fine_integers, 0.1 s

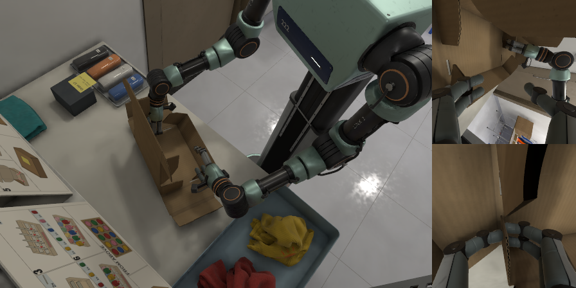R 461 -229 24, 24 15 -96, -4 99 15, 0, tips 0 -9 129, 12 7 130, -12 7 130. L 375 5 141, 1 -88 -47, 1 -47 88, 67, tips 0 43 142, 12 -41 143, -12 -41 143. Base. Camera 651 416 1080, -33 -40 -86, -88 45 12
46064,-22874,2380,-317,28895,2186,0,0,-864,12856,1152,675,13044,-1152,702,13033,37487,526,14075,20576,187,90,6674,0,4258,14222,1152,-4135,14302,-1151,-4115,14300,0,0,0

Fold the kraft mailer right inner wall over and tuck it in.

46018,-22818,2087,-332,28933,2258,39,0,131,12303,1151,-564,12054,-1151,-141,12582,38230,398,13777,20588,184,100,6734,0,4281,14222,1152,-4154,14289,-1152,-4087,14387,2,-16,-5
